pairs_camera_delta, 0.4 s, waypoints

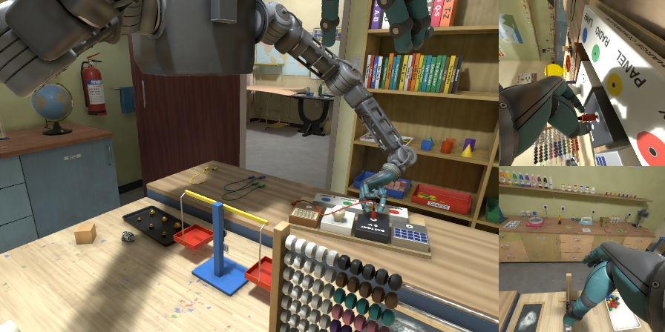R 129 -144 340, 37 78 51, 53 27 -81, 96, tips 15 -12 123, 21 106 124, 4 106 125, -13 107 122. L 405 142 1021, -12 86 -50, 99 5 -15, 11, tips 15 -28 124, 15 -66 125, 7 -43 70, -10 -41 66. Base. Camera 539, 2 -94 -33

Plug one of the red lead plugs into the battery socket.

R: position x=+0 y=+0 z=+0 | L: position x=-1 y=-15 z=-7 grip=-1 thumb thumb_x=+0 thumb_y=+0 thumb_z=+0 index index_x=+0 index_y=+0 index_z=+0 middle middle_x=+0 middle_y=+0 middle_z=+3 ring ring_x=+0 ring_y=+0 ring_z=+0 | base forward=+0 left=+0 turn_left=+0.0
